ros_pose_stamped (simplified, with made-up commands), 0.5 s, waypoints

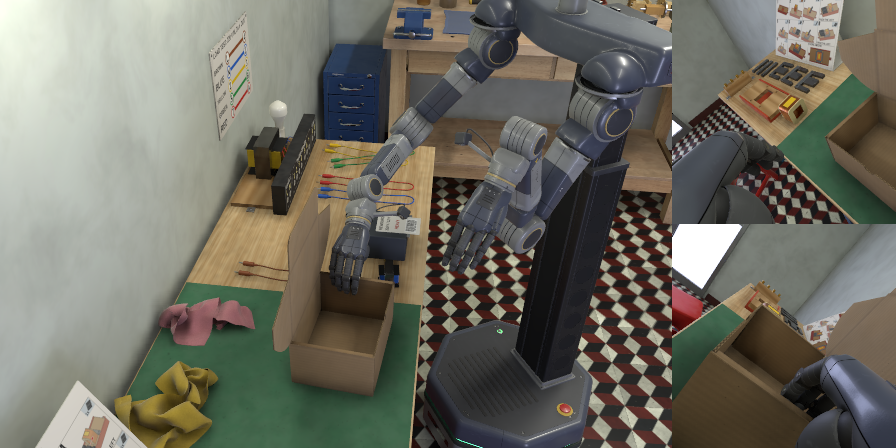R 589 104 91, 23 33 -92, 52 76 40, 35, tips 14 22 124, 21 71 125, 4 72 125, -13 72 122, -27 74 109. L 448 303 305, 13 -17 -98, -78 -63 0, 96, tips 15 12 123, 21 -106 124, 4 -106 125, -13 -107 122, -28 -104 102. Base. Camera 1038 1193 1089, -29 -77 -57, -93 36 -1
right_pose: {position: {x: 0.5893, y: 0.1044, z: 0.0910}, orientation: {x: 0.289, y: 0.935, z: 0.194, w: 0.064}}
right_gripper: {position: 0.0348}
right_thumb: {thumb_x: 0.0144, thumb_y: 0.0217, thumb_z: 0.1243}
right_index: {index_x: 0.0208, index_y: 0.0714, index_z: 0.1250}
right_middle: {middle_x: 0.0036, middle_y: 0.0717, middle_z: 0.1254}
right_ring: {ring_x: -0.0127, ring_y: 0.0719, ring_z: 0.1218}
right_little: {little_x: -0.0272, little_y: 0.0743, little_z: 0.1094}
left_pose: {position: {x: 0.4479, y: 0.3033, z: 0.3053}, orientation: {x: 0.897, y: -0.428, z: 0.098, w: 0.049}}
left_gripper: {position: 0.0960}
left_thumb: {thumb_x: 0.0150, thumb_y: 0.0120, thumb_z: 0.1231}
left_index: {index_x: 0.0211, index_y: -0.1057, index_z: 0.1242}
left_middle: {middle_x: 0.0040, middle_y: -0.1062, middle_z: 0.1253}
left_ring: {ring_x: -0.0126, ring_y: -0.1069, ring_z: 0.1215}
left_little: {little_x: -0.0282, little_y: -0.1044, little_z: 0.1022}
base: {forward: 0.0000, left: 0.0000, turn_left: 0.000}

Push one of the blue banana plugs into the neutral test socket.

right_pose: {position: {x: 0.5730, y: 0.1015, z: 0.1592}, orientation: {x: 0.289, y: 0.935, z: 0.194, w: 0.064}}
right_gripper: {position: 0.0352}
right_thumb: {thumb_x: 0.0145, thumb_y: 0.0218, thumb_z: 0.1243}
right_index: {index_x: 0.0209, index_y: 0.0715, index_z: 0.1249}
right_middle: {middle_x: 0.0037, middle_y: 0.0718, middle_z: 0.1253}
right_ring: {ring_x: -0.0127, ring_y: 0.0720, ring_z: 0.1217}
right_little: {little_x: -0.0272, little_y: 0.0741, little_z: 0.1095}
left_pose: {position: {x: 0.4479, y: 0.3034, z: 0.3051}, orientation: {x: 0.897, y: -0.429, z: 0.099, w: 0.045}}
base: {forward: -0.0001, left: 0.0000, turn_left: 0.000}
